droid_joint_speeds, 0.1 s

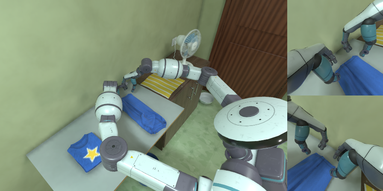R joints 117 50 -73 85 -104 62 -146, 921 -268 85, -2 23 -97, 100 9 0, 42, tips 22 27 153, 30 89 154, 6 89 154. L joints 129 13 -93 65 88 -51 30, 944 -152 78, -10 -19 -98, -88 47 0, 42, tips 22 -26 153, 30 -89 155, 6 -89 154. Torso joints 286. Camera 267 518 970, 40 -61 -69, -84 -54 0

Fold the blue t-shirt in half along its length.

[-0.01, 0.00, 0.00, 0.00, -0.01, -0.01, 0.00, 0.64, 0.000, 0.000, 0.000, 0.000, 0.000, 0.000, 0.000, 0.000, 0.000, -0.01, -0.02, 0.01, -0.03, 0.00, 0.00, -0.02, 0.64, 0.000, 0.000, 0.000, 0.000, 0.000, 0.000, 0.000, 0.000, 0.000, 0.000]
